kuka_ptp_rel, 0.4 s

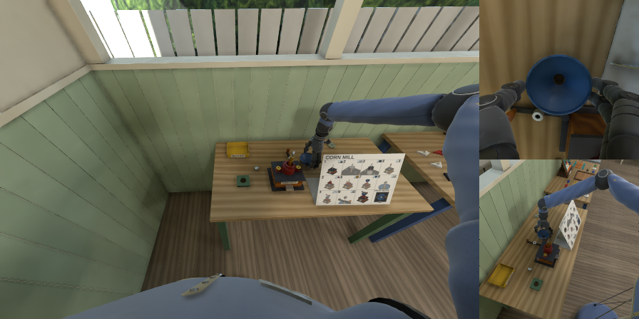R joints 92 34 -125 71 -58 12 -59, 902 -376 829, 0 0 -100, -99 -15 0, 118, tips 0 -73 177, 15 67 178, -15 67 178. Torso joints 799. Base. Camera 138 2 1613, 67 8 -74, 11 -99 0

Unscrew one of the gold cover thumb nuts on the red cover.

PTP_REL {A1 1.58, A2 0.65, A3 0.46, A4 1.40, A5 -1.46, A6 0.15, A7 0.23}
GRIP(132.5)
SET_thumb({thumb_x 0.0, thumb_y -3.7, thumb_z 0.0})
SET_index({index_x 0.0, index_y 6.5, index_z -0.1})
SET_middle({middle_x 0.0, middle_y 7.5, middle_z -0.1})
